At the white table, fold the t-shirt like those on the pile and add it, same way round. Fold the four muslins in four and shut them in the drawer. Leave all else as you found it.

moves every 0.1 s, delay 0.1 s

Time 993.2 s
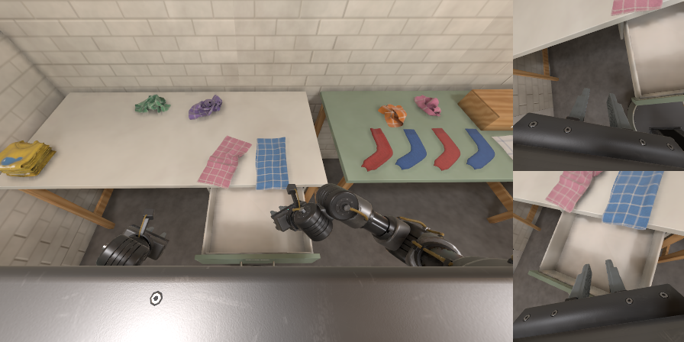C557 R523667315467583545586506552027e605630278 L422663295482587546588535468033e424634196 E500557

R500503500e500503500 L500503500e500503500
R500510500e500510500 L500510500e500510500
R500519500e501519497 L500519500e502518500
R500526500e505524490 L500525500e508524501
R500527500e507525487 L500527500e512525502
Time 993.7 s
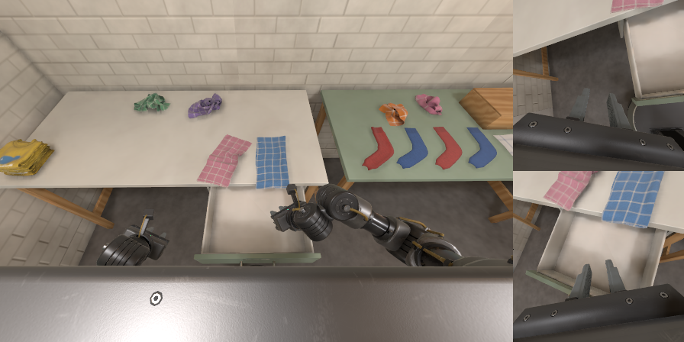C557 R522667315467583544585506552027e606631277 L422664295482587546588535467033e425634196 E500557

R501525500e505523491 L501524500e509524502
R501521500e501522498 L501521500e502522500
R500518500e496520508 L500518500e492520498
R499511500e492514516 L500512500e485514498
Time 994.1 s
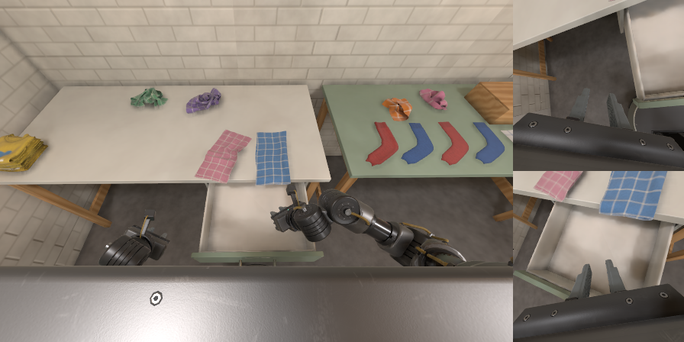C557 R523669315467583544586506551027e607632275 L422665295482587547588535468033e427636196 E500557

hold
hold
hold
L500500499
